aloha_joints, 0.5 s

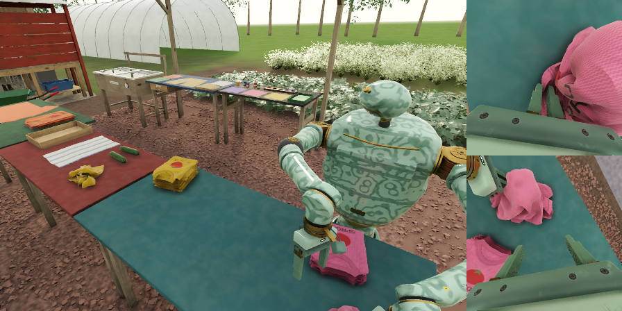R joints 111 5 -97 50 127 -99 10, 659 -47 197, 17 6 -98, 89 -44 13, 80. L joints 87 24 -88 61 97 -70 38, 681 152 17, 30 -18 -94, -35 -93 6, 10. Torso joints 261. Base. Camera 1129 46 786, -71 -52 -48, -58 81 -2
[1.512, 0.413, -1.541, 1.062, 1.688, -1.224, 0.669, 0.09, 1.931, 0.090, -1.690, 0.870, 2.220, -1.725, 0.182, 0.73, 0.261, 0.000, 0.000, 0.000]

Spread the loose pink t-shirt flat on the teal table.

[1.509, 0.403, -1.546, 1.066, 1.682, -1.225, 0.685, 0.00, 1.931, 0.089, -1.690, 0.867, 2.221, -1.726, 0.180, 0.73, 0.260, 0.000, 0.000, 0.000]
